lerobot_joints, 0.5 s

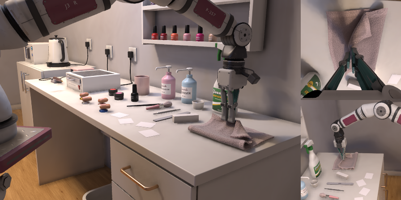R joints 63 61 7 57 -7 63 -103, 656 -592 815, -1 1 -100, -73 68 1, 4. Torso joints 334. Camera -243 -495 1073, 96 16 -23, 17 -99 0
{"j1.pos": 63.3, "j2.pos": 60.8, "j3.pos": 7.4, "j4.pos": 57.4, "j5.pos": -7.2, "j6.pos": 63.0, "j7.pos": -103.1, "grip.pos": 3, "t1.pos": 334.0}

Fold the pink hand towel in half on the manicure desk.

{"j1.pos": 61.4, "j2.pos": 70.7, "j3.pos": 7.3, "j4.pos": 40.3, "j5.pos": -7.3, "j6.pos": 69.6, "j7.pos": -103.2, "grip.pos": 4, "t1.pos": 334.1}
